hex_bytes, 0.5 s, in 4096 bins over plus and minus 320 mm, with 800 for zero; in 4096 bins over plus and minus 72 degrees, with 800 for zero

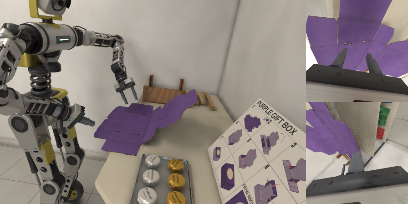R -246 439 805, 71 53 46, -63 77 8, 0. L -90 397 1046, 47 80 -36, 84 -53 -9, 55. Base. Camera 1311, 3 35 93, 100 -10 0

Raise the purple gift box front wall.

74C8B79137CA7C3820FFF66990B956A49742742762800800800
